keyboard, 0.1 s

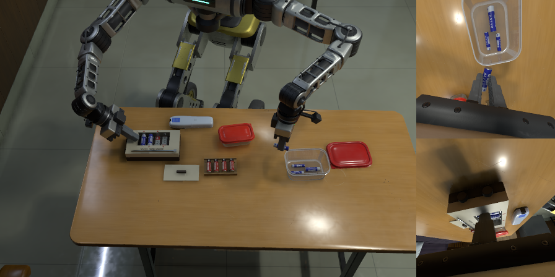R -263 1177 978, 65 76 -1, 1 1 100, 0. L 223 1138 909, -3 100 -7, -36 -8 -93, 13. Base. Camera 1755, -1 77 64, 100 1 0

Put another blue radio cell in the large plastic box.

L> d23 f2 s4 i1 q5 x13
